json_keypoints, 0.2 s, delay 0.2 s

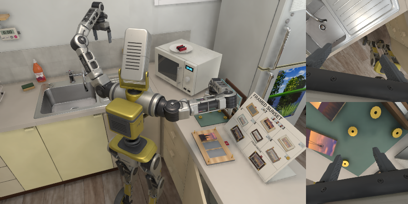R 484 -336 84, -1 0 -100, 8 -100 0, 70. L 340 442 500, 0 0 -100, 0 -100 0, 110. Base. Camera -713 -527 1007, 70 39 -60, 48 -88 -1
{"right": {"points": [484.9, -336.1, 204.1, 480.6, -291.4, 84.1, 487.9, -380.9, 84.1]}, "left": {"points": [339.7, 441.7, 619.9, 339.9, 376.8, 499.9, 339.8, 506.8, 500.0]}, "base": [0.0, 0.0, 0.000]}

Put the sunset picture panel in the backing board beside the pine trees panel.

{"right": {"points": [575.6, -296.0, 193.6, 555.5, -256.8, 73.3, 597.0, -336.4, 73.9]}, "left": {"points": [339.7, 441.8, 619.8, 339.8, 376.8, 499.8, 339.7, 506.8, 499.8]}}
